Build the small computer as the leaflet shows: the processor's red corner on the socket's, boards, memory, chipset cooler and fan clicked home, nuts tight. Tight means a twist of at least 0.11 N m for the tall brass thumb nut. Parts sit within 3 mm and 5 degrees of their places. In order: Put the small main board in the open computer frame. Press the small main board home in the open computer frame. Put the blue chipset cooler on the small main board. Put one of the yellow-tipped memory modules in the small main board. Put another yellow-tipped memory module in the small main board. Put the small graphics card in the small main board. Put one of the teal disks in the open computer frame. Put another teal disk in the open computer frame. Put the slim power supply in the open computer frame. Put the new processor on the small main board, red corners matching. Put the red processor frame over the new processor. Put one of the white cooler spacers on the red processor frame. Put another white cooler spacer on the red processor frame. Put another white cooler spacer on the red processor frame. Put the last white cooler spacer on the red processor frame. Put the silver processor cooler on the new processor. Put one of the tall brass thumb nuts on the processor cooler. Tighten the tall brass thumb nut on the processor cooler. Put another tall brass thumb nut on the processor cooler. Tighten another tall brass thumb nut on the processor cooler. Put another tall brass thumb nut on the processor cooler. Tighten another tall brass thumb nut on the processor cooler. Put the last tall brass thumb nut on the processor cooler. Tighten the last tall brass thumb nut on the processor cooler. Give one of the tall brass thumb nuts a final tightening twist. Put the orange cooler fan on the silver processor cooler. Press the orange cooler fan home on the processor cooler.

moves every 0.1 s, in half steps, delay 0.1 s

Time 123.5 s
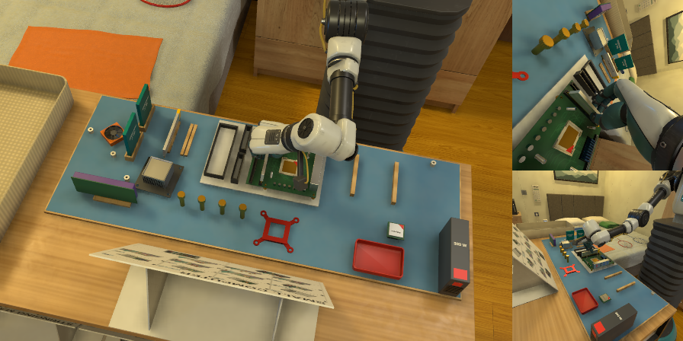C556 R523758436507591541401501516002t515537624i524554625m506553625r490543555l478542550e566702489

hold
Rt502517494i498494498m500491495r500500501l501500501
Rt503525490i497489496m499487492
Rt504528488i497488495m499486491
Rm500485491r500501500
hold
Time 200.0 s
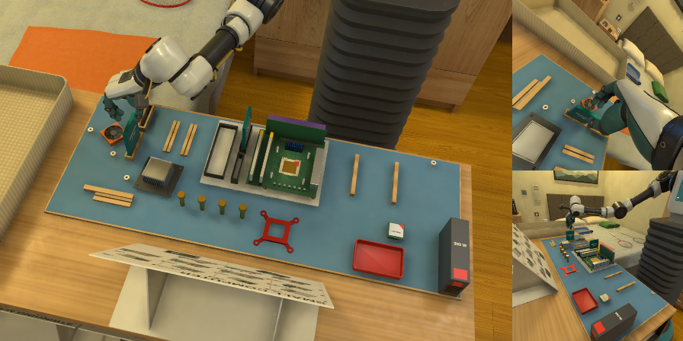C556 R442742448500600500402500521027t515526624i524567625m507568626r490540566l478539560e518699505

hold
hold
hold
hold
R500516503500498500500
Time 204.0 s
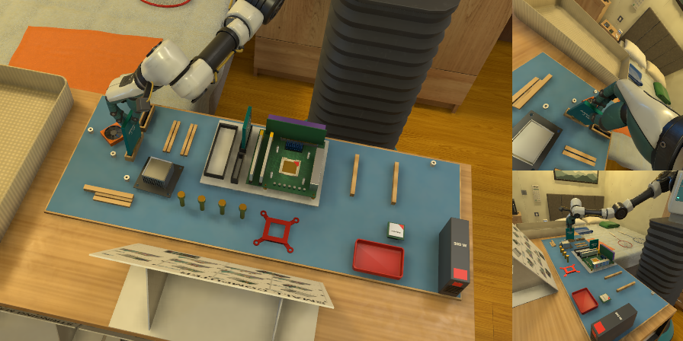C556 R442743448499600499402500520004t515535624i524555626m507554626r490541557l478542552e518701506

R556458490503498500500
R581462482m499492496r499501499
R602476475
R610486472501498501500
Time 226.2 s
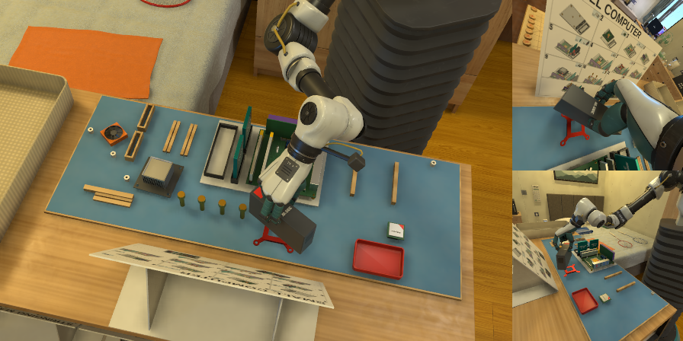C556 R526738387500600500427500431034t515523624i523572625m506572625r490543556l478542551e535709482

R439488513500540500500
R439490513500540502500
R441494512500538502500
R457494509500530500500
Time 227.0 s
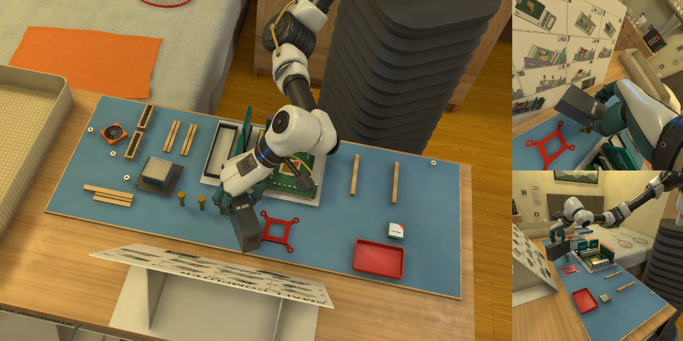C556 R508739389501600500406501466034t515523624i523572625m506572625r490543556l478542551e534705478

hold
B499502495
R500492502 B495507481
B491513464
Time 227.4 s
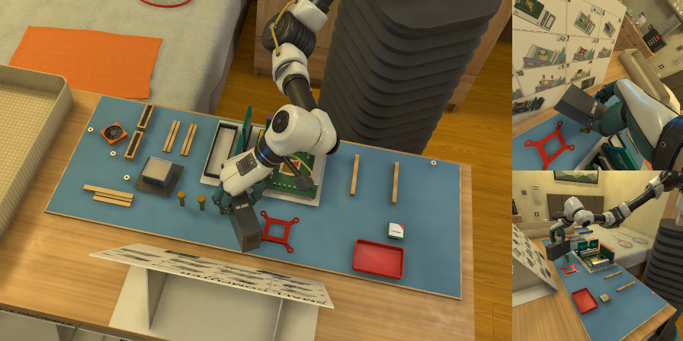C556 R507739390500600500406500467034t515523624i523572625m506572625r490543556l478542551e533705482

B488518451
B487519449
B489516457
B493510473
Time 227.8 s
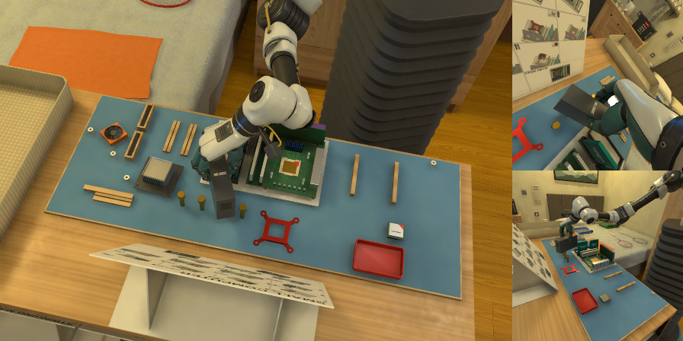C556 R493738416500600500402500480034t515523624i523572625m506572625r490543556l478542551e532705502

R501498491500502500500
hold
R499498492
hold
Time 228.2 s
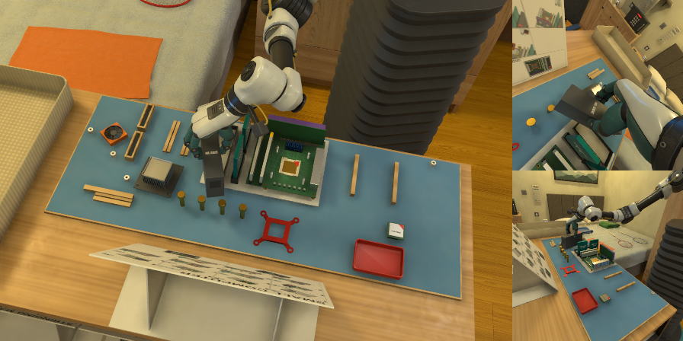C556 R491739421500600500401500484034t515523624i523572625m506572625r490543556l478542551e533706504

hold
hold
hold
hold
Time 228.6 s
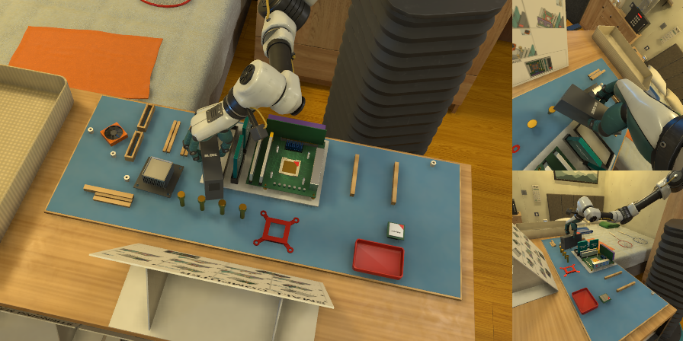C556 R491739421500600500401500484034t515523624i523572625m506572625r490543556l478542551e532706504

hold
hold
R506498521500508500500
R512504545500516500500
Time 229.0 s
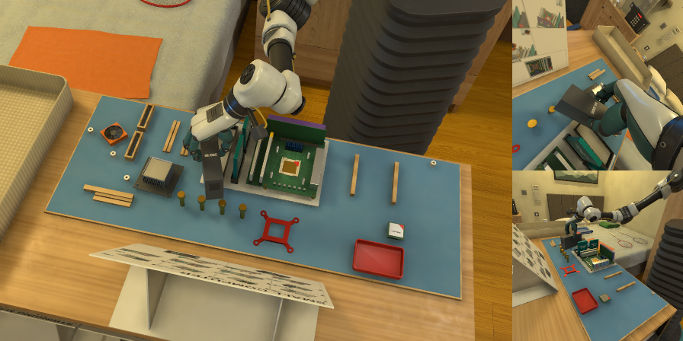C556 R491739421500600500401500484034t515523624i523572625m506572625r490543556l478542551e532706505

R517512569500526500500
R518516581500532500500
R519522587500534500500
R519522583500534500500
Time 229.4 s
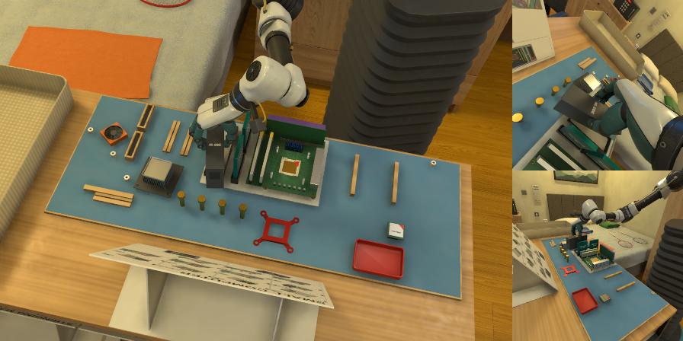C556 R494743435500600499400500503034t515523624i523572625m506572625r490543556l478542551e526704517

R514514561500526500500
R509504533502514499500
R503496514
R503492503
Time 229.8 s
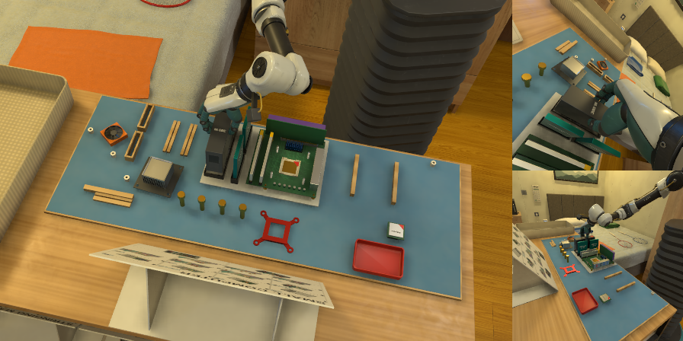C556 R496748446500600499402500518034t515523624i523572625m506572625r490543556l478542551e522702523

hold
hold
hold
R503494501499502503500
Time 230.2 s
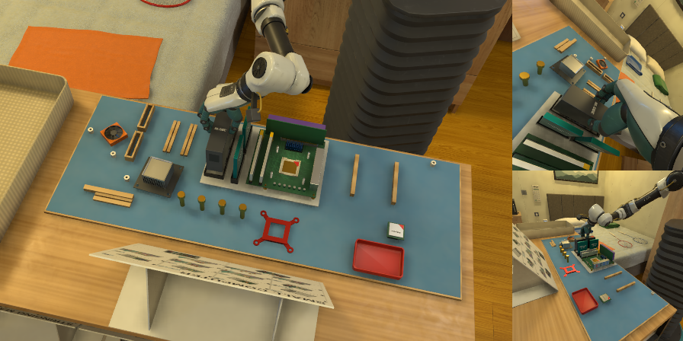C556 R496747446500600500402500518034t515523624i523572625m506572625r490543556l478542551e522702523

R504496500497504503500
R504498498
R504500498498502501500
R503502501
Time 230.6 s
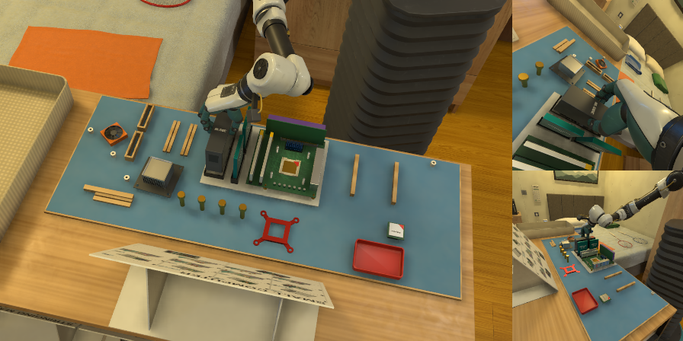C556 R496748445499600499402499520034t515523624i523572625m506572625r490543556l478542551e524704523

R503502501
R501502502
R503502501
R503502501
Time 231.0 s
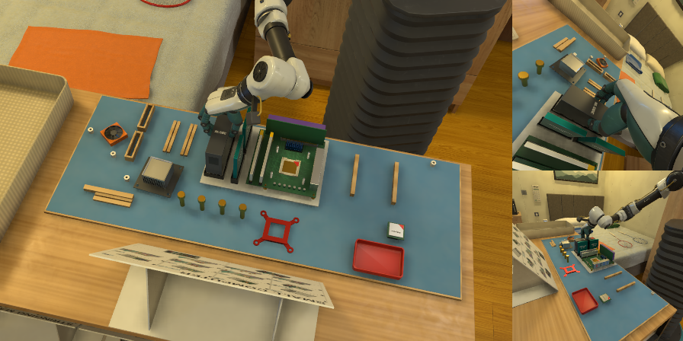C556 R496750445499600498402499521034t514523624i523572625m506572625r490543556l478542551e525705523

R504504498
R502490499
hold
hold
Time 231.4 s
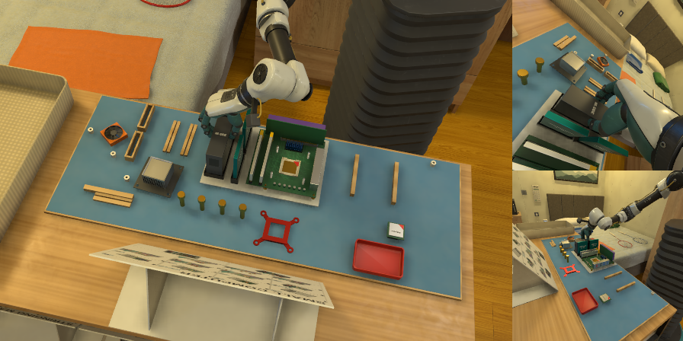C556 R496751445499600498402499521034t515523624i523572625m506572625r490543556l478542551e525705523

hold
hold
R503492501
hold
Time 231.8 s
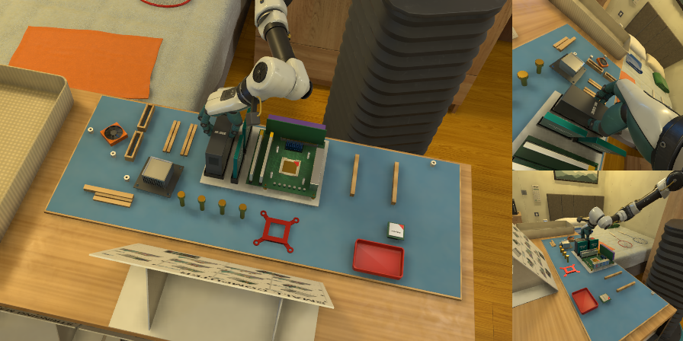C556 R496751446499600498402499521034t515523624i523572625m506572625r490543556l478542551e525705523

R504494498
R504496498
R503500501
R503502501
R503502501
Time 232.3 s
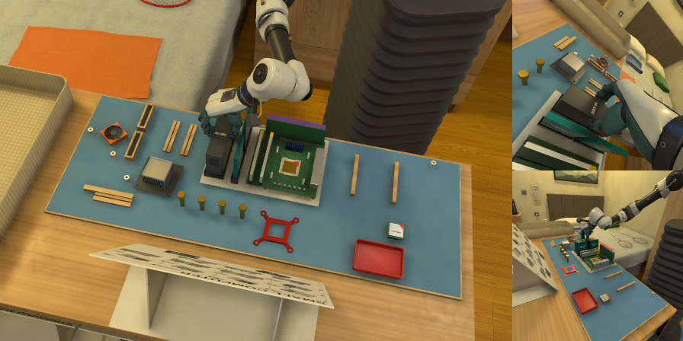C556 R496752445499600498402499521034t515523624i523572625m506572625r490543556l478542551e526706523

R503502501
hold
R503492501
hold
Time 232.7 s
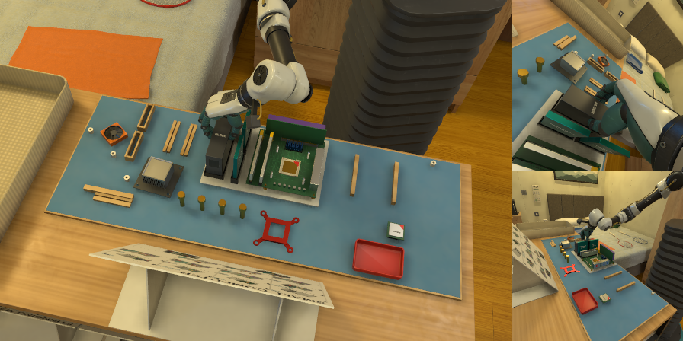C556 R496753445499600498402499521034t515523624i523572625m506572625r490543556l478542551e526707523

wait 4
Rt503529490i499484496m500485495
R503498501t501515497i500492499m500493498
Rt500499500i500501500m499500500
R503496501t500498500i500502500m500502500
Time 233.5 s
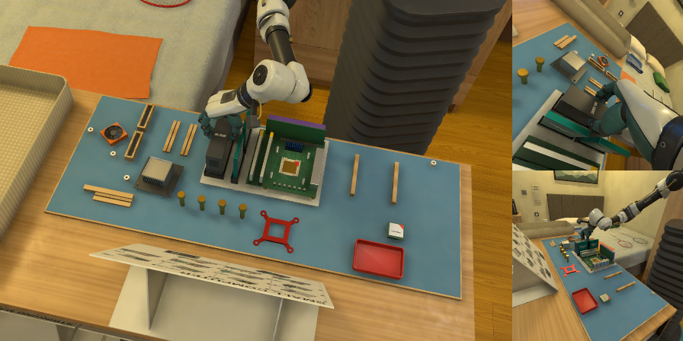C556 R496753445499600498402499521035t515523624i523573626m506573625r490543556l478542551e526707523

Rt500496500i499504500m500504500
Rt500491500i500508500m500508500r500498502l500499502
Rm500507500r500497504l501498503
Rt500495500i501502500m500502500r500498507l501498505
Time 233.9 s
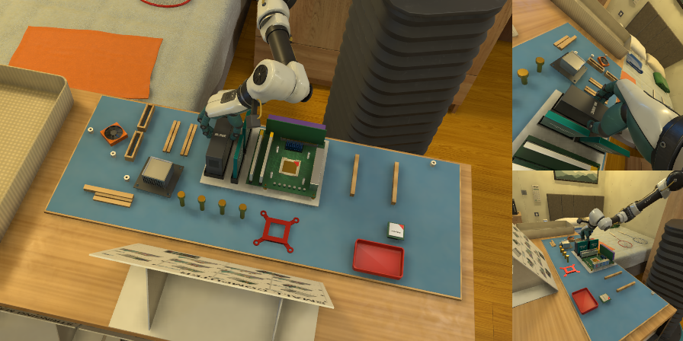C556 R496753445499600498402499521048t515516625i523579626m506579625r490542557l478541552e526707523

Rt500499500l500499503
Rt500501500r500500503l500500502
Rr500500502l500500502
R502486499r500500502
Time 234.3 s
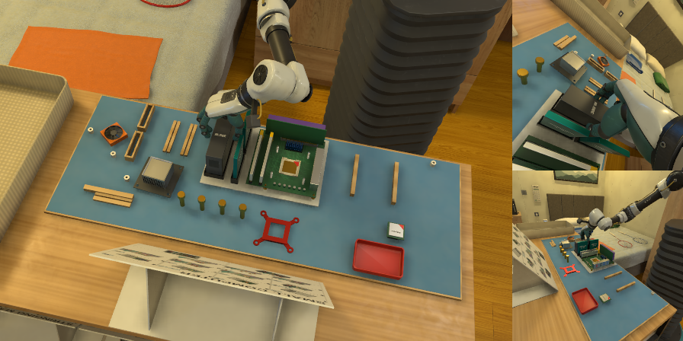C556 R496753445499600498402499521051t515514625i524580626m506580625r490540563l478539556e526707523

R503466501
R503450501r500500502l500500502
R503448501
R502460499
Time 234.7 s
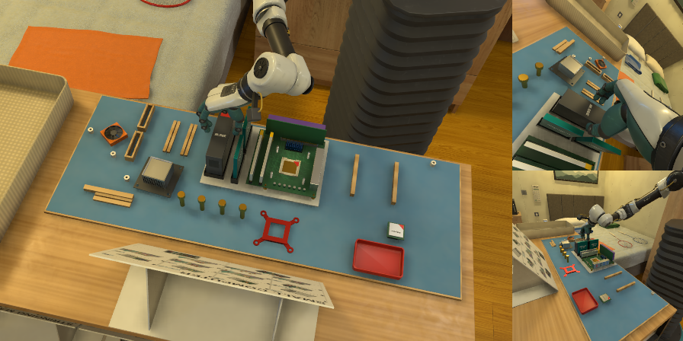C556 R496745446499600498402499520051t515514625i524580626m506580625r490540566l478539559e521701523

R502474499l501500501
R502486499
hold
hold
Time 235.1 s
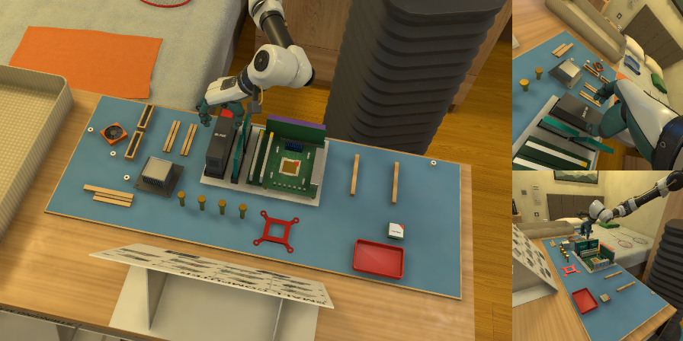C556 R496742445499600498402499521051t515514625i524580626m506580625r490540566l479539560e519698523

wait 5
R502498499
hold
hold
hold
Rt500499500i499502500m500498500
Rt500493501i498509501m499486493
Rt500484501i495518501m499474479
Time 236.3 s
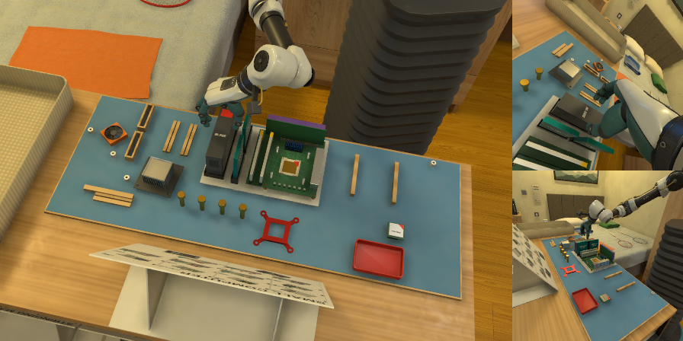C556 R496742445499600498402499521051t515513625i523581626m506578625r490540566l479539560e520698523

Rt500478499i494521498m500470462
Rt501481497i494516496m501479462
Ri496507497m501491473
hold
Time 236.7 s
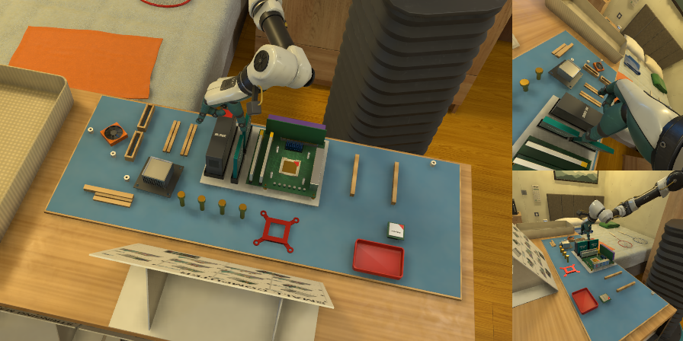C556 R496742445499600498402499521067t515490624i516601625m506545583r490540566l479539560e520698523

Rm500500494
hold
hold
R525480488500490500500t500516501i500490500
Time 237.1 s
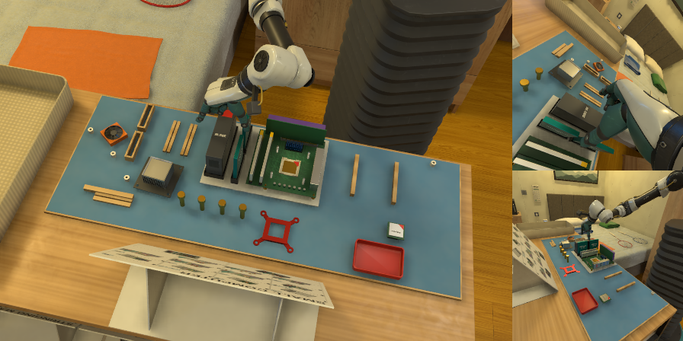C556 R496742445499600498402499521070t515487623i515601625m506544574r490540566l479539560e520698523

R550468473500478500500t500518501i500489500
R571474462500470500500t500515501i500490500
R582490458501464502500t500514500i500490499
R587502454501462502500t500512500i500488500
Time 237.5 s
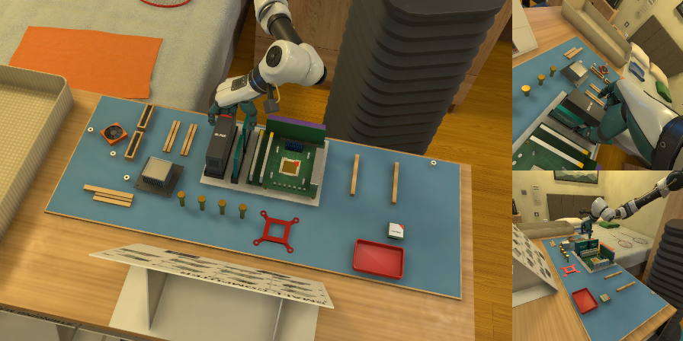C556 R506738440499600498400499505047t516505624i515590625m506544574r490540566l479539560e528708518

R587508454500462500500t500506500i500489500
R587512454500462500500t500504500i500495500
R586514456500462500500t500503500i500496500
R586516456500462500500t501519497i502483497m500500498r500500498l500500498
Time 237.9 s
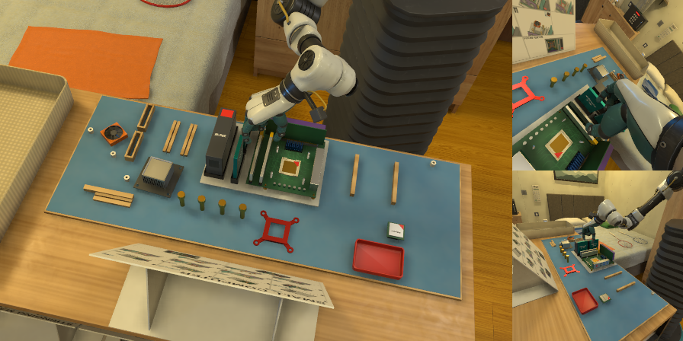C556 R524740431499600499403499478031t515515624i515578625m506544574r490540566l479539560e547721512

R587518454498462501500t500504500i500494500m500499500r500500499l500500499
R587518454498462501500t499497500i499504500r499500500l500500501
R588520455500462500500t499491501m500500501r500500501l500500501
R586520456500462500500r500500501
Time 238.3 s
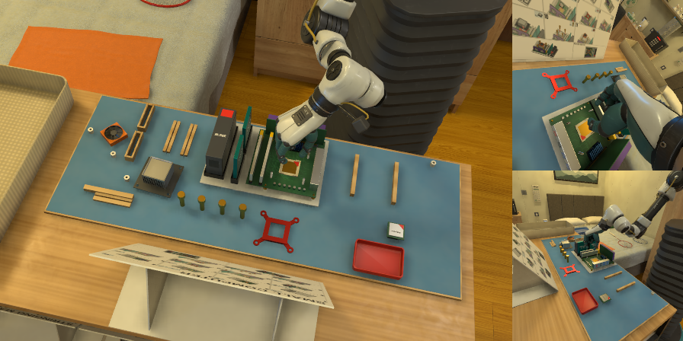C556 R541744421499600498412499452024t515520624i515573625m506543574r490540566l479539559e565727508

R586520456498462501500
R584522457498462501500
R584522457498462501500
R588524455500462500500
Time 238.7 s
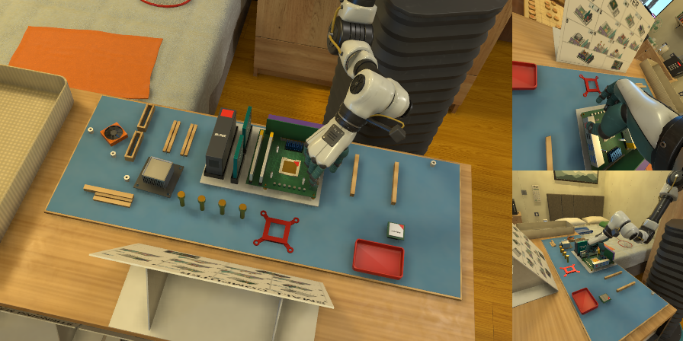C556 R559749412499600498428498430029t515517624i515577625m506544574r490540566l479539560e580729505

R586522456500462500500
R586522456498462501500
R586524456498462501500
R586526456498462501500
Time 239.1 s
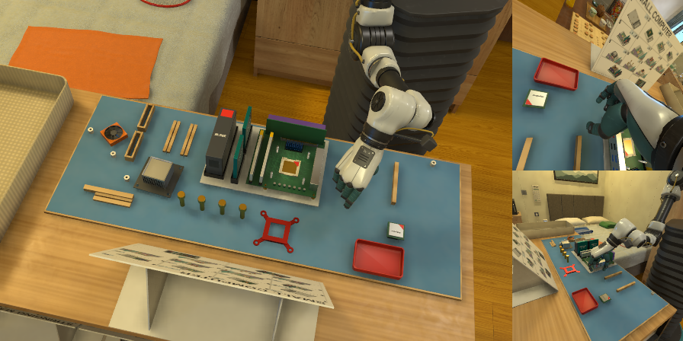C556 R576755403499600498450498413029t515517624i515577625m506544574r490540566l479539560e592727502

R584524457499462498500
R581524460499464498500
R575520463498468501500
R554514474498476501500
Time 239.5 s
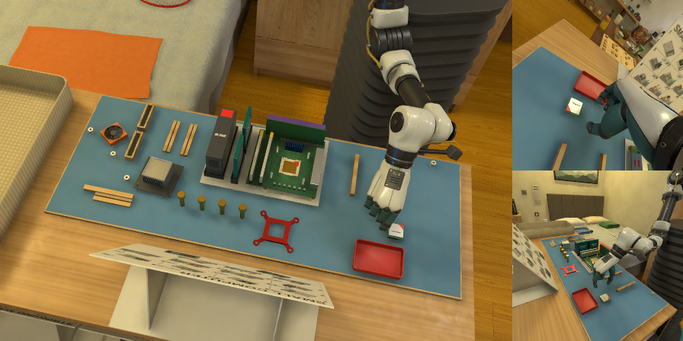C556 R593761394499600499474498403029t515516624i515577625m506544574r490540566l479539560e600724497

R530506488499486498500
R512502497499494498500
hold
hold
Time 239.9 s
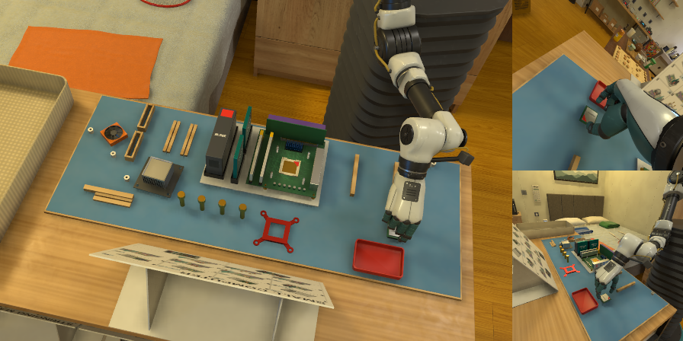C556 R599763391500600498483498401029t515516624i515577625m506544574r490540566l479539560e601723495

hold
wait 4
R500496504
hold
hold
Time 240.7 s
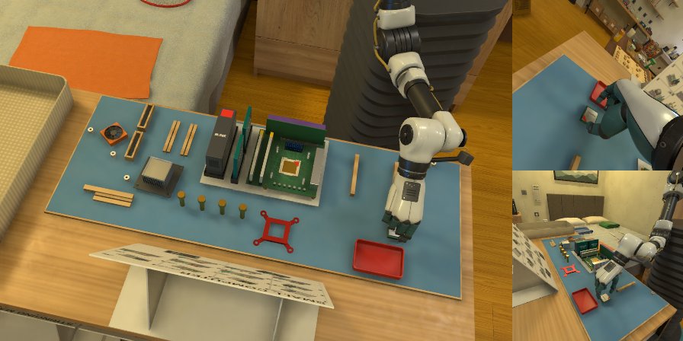C556 R599762391500600498483498401029t515516624i515577625m506544574r490540566l479539560e601723496

hold
R499512507500504500500
R496528512498506501500
R496530512
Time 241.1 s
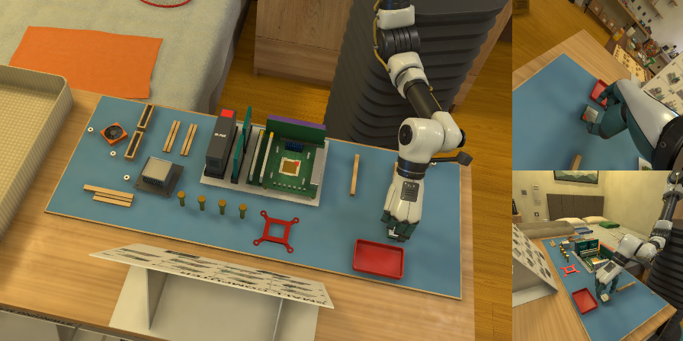C556 R598767393500600498481498402029t515516624i515577625m506544574r490540566l479539560e601724497

R500520506
R501510502
R503506501
R503500501
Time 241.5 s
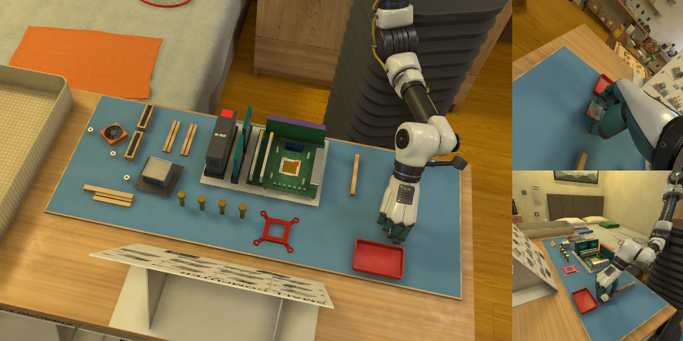C556 R598769393500600497481497402029t515516624i515577625m506544574r490540566l479539560e601724498

hold
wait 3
Rt500505500i500496500
hold
Rt500505500i500496500
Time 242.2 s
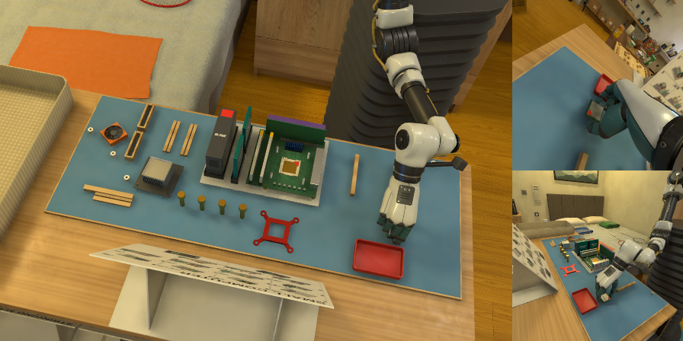C556 R598769393500600497481497402024t515520624i515574625m506544574r490540566l479539560e601724498

Rt500504500i500496500
Rt500499500i500499500
Rt500501500i500498500m500500499r500500498l500500499
Rt500502500i500497500m500500498l500500498
Rt500503500m500500497r500500497
R501496502t500503500l500500498
R501492502t500504500
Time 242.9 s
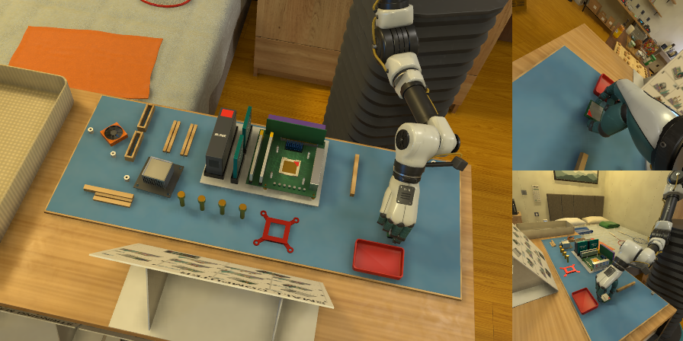C556 R598769393500600497481497402023t515521624i515573625m506544571r490540563l478539557e601724498

R501486502m500500499
R501478502i500497499
R503476503
hold
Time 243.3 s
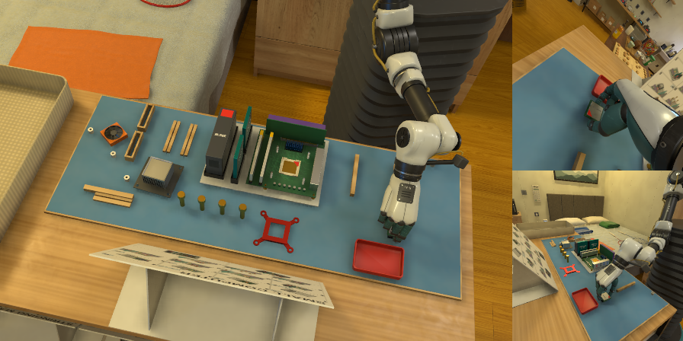C556 R598766393500600497481497402022t515521625i515573625m506544570r490540563l478539557e601724498

hold
R501496502
hold
R499494503
R490482508
R477468518
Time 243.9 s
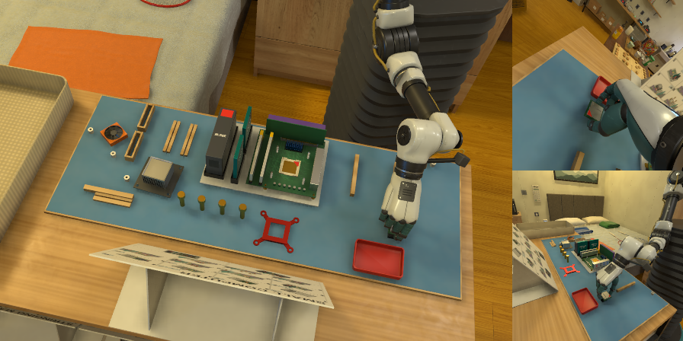C556 R598765393500600497481497402022t515521625i515573625m506544570r490540563l478539557e601725498

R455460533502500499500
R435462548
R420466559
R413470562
